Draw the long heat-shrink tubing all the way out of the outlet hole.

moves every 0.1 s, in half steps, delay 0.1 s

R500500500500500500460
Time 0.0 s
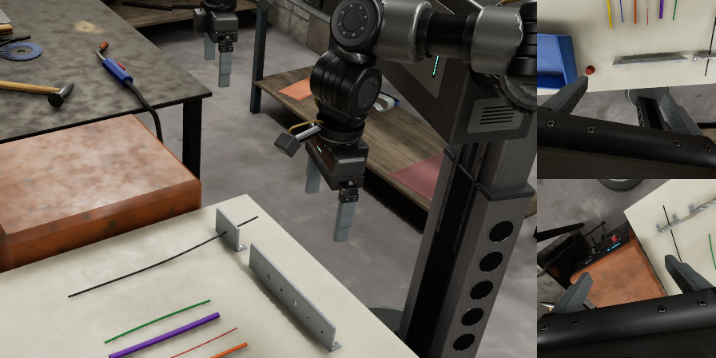C534 R485649561500600500529500404110e518551614 L533657462500600500471500596110e588574437

R505508493500514500460
R512520482500538500460
R517532473500560500460
R521540465500572500460 L500500500
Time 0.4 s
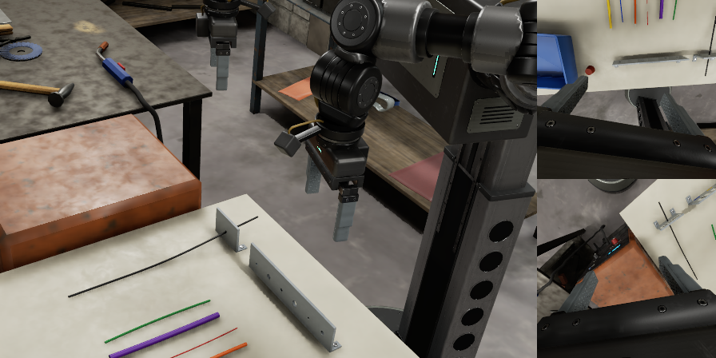C534 R487652559500600500511500401086e517553613 L533657462500600500471500596110e588574437

R523544462500578500460
R523544462500582500469
R523544464500582500500
R523546464500582500500
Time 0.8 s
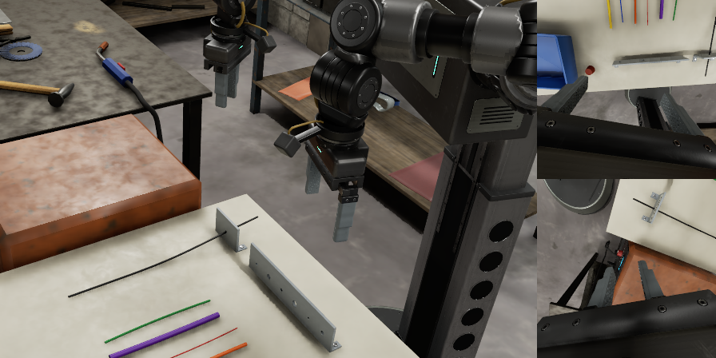C534 R492661551500600501456501410033e512561608 L533657462500600500471500596110e588574437

R521546465500582500500
R521548465498582500500
R522548467498582500500
R522548469500582500500
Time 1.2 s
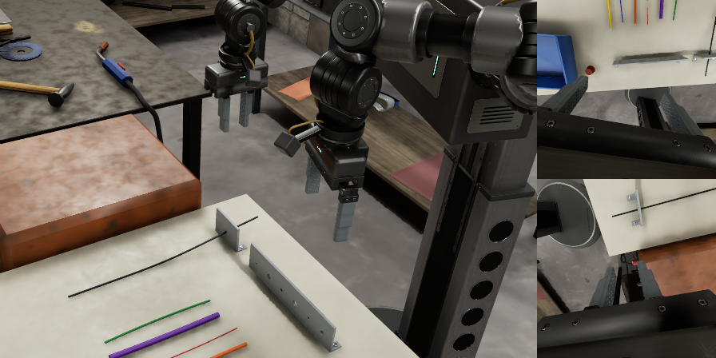C534 R496671544500600500413500450033e507571601 L533657462500600500471500596110e588574437

R520548469500582500500
R520552467500582502500e495552464
R518552469500582502500e495552466
R519554473500582500500e494556471
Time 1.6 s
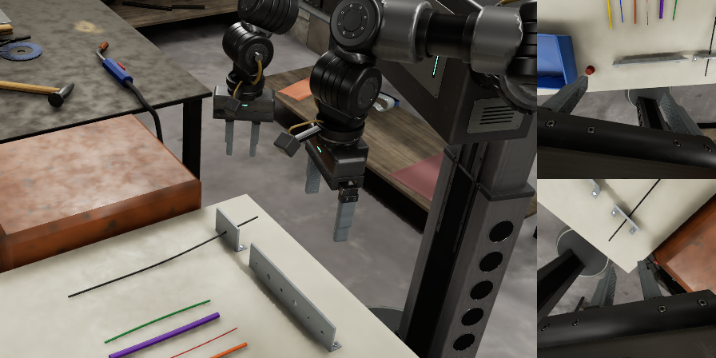C534 R500681537500600500400500507033e505582595 L533657462500600500471500596110e588574437

R517554475500582500500
R515556478500582500500
R511556480500580500500
R510558483498574500500
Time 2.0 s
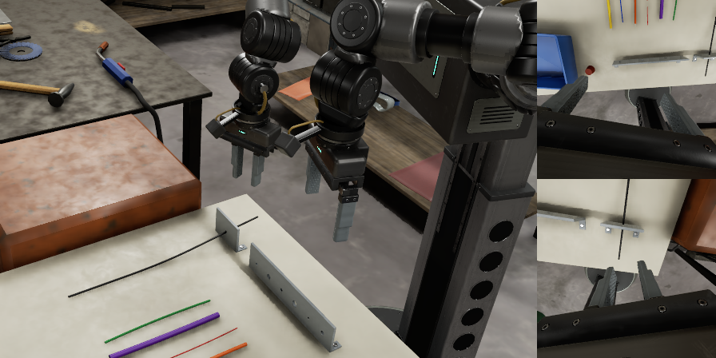C534 R504693532500600500422500562033e504595589 L533657462500600500471500596110e588574437

R509554489500552502500
R505546495500524502500
R504530497
hold
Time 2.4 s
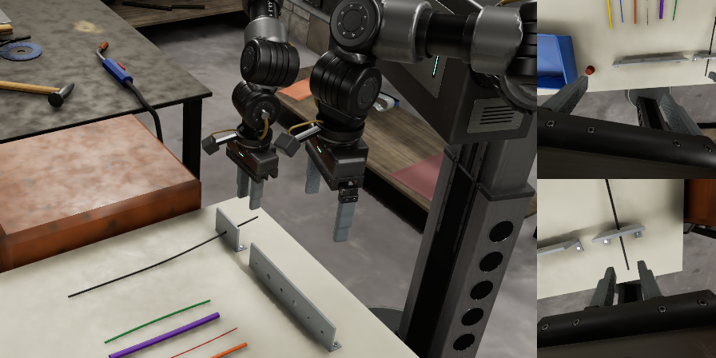C534 R505703530500600500444500583033e504606585 L533657462500600500471500596110e588574437

R500502500
hold
hold
R500520502500500498495
R500542502500500498491
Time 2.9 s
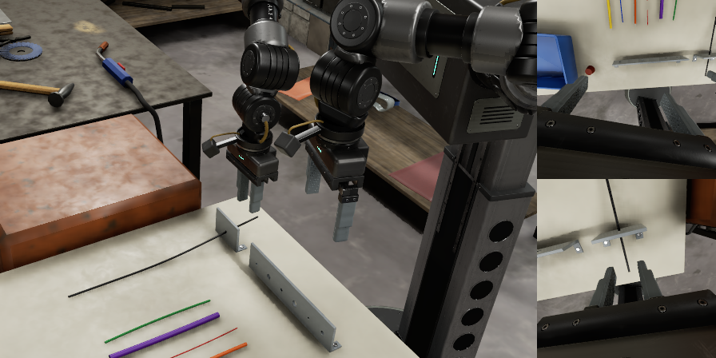C534 R505704530500600500444500583033e504607585 L533657462500600500471500596110e588574437

R500552500
R500548500500500500495
R498536500
R500522500
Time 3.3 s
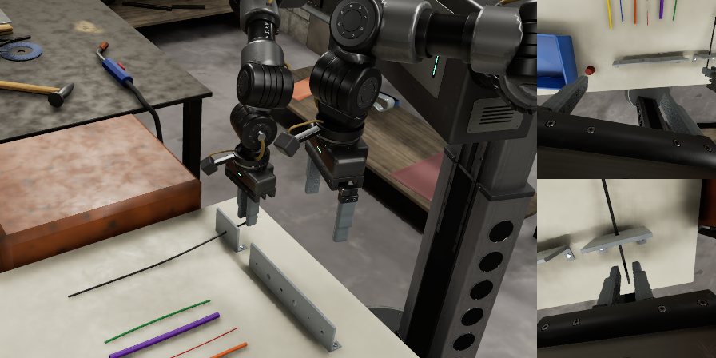C534 R505715530501600500444500583019e504614584 L533657462500600500471500596110e588574437

R500510500
hold
hold
R500498500500500500481
hold
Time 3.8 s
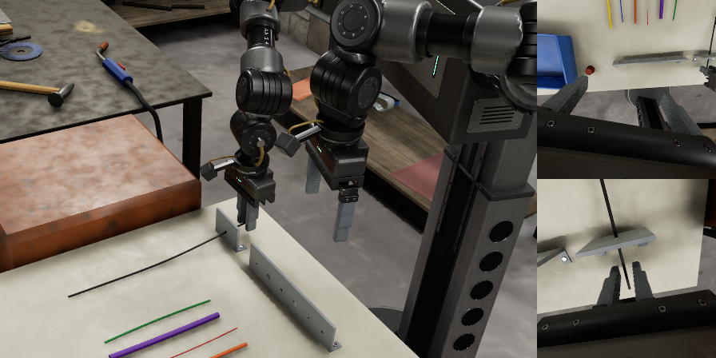C534 R505717530501600500444500583019e504617583 L533657462500600500471500596110e588574437

hold
hold
hold
hold
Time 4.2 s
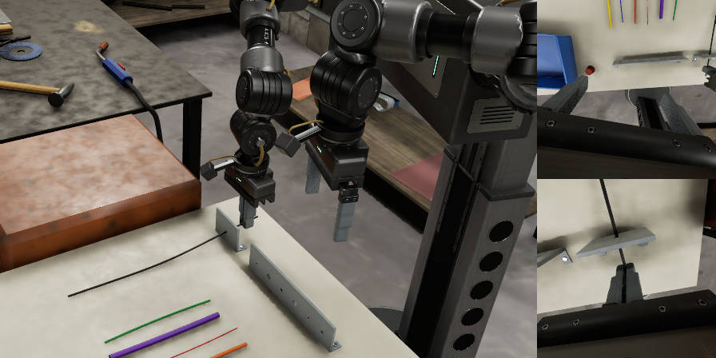C534 R505717530501600500444500583002e504617583 L533657462500600500471500596110e588574437

R518498512498498502500
R536496525
R556492543498496500500
R570488555500494500500e483484527
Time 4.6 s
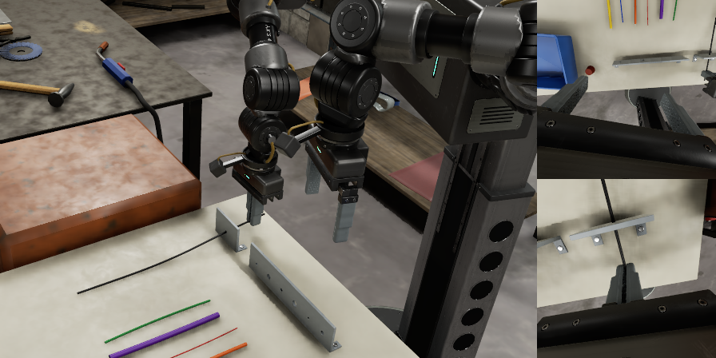C534 R510716533499600499443500582002e503616585 L533657462500600500471500596110e588574437

R576488568502488500500e483480527
R577486576502482498500e485482526
R572486585502476498500
R563488594502472500500
